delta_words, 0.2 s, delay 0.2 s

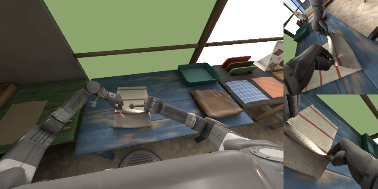R 36 597 327, 1 100 -9, -4 9 99, 0, tips 16 43 123, 22 55 127, 3 56 126, -13 47 122, -28 49 109. L -164 582 332, 1 100 -9, -99 0 -11, 0, tips 20 -48 122, 19 -62 127, 4 -49 122, -12 -50 122, -28 -52 109. Base. Head -8 52. Camera 1478, 0 79 61, 100 0 0

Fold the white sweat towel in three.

R left 1 down 23 away 29 tipaway 2t505535480i497474488m502486493r500501500l500501500 L down 26 away 32 tipaway 2 cw 1t501470481i500528489m501504499r500500500 B500500500 E499500
